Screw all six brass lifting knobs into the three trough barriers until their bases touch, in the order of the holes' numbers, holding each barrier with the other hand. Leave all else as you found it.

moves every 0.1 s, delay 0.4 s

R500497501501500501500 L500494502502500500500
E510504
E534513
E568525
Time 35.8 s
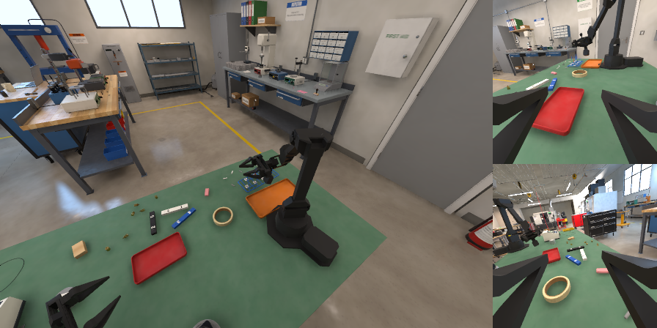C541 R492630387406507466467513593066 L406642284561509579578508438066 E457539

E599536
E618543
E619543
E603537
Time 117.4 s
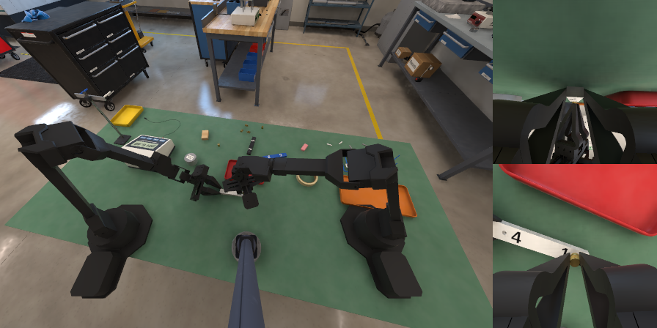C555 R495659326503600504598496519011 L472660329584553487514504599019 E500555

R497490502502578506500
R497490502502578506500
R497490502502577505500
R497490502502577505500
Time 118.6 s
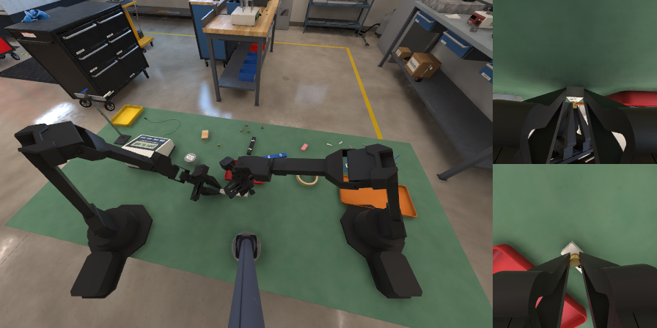C555 R495659326503600504420505440011 L472660329584553487514503599019 E500555

R497491502502577505500
R496491502502577505500
R496491502502577505500
R496490503502573505500
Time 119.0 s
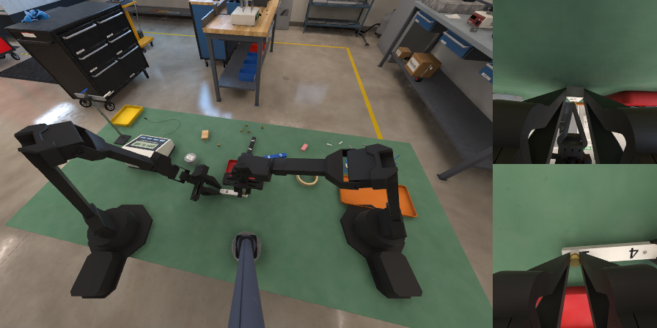C555 R495659326503600504403502525011 L472660329584553487514503599019 E500555

R496490503502552504500
R496490503501529504500
R496490503501511503500
hold
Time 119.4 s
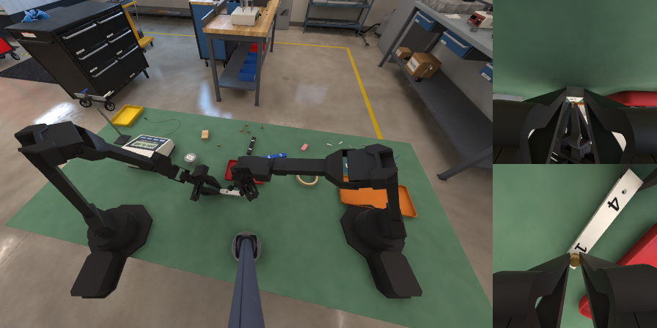C555 R495659326503600504459498591011 L472660329584553487514503599019 E500555

R495490503501502503510
hold
hold
hold
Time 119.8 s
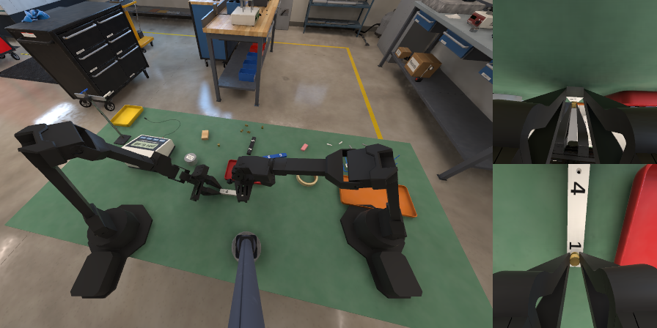C555 R495659326504600504503496600011 L472660329584553487514503599019 E500555

hold
hold
L500499502501500500517
hold
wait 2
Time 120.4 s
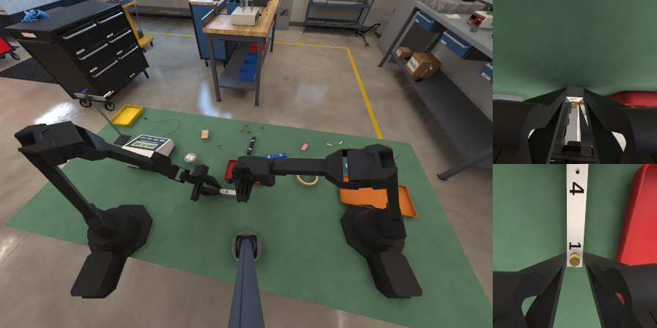C555 R495659326504600504504496600021 L472660329584553487514503599019 E500555

hold
hold
L496490501501501499500
L491481503501500498500
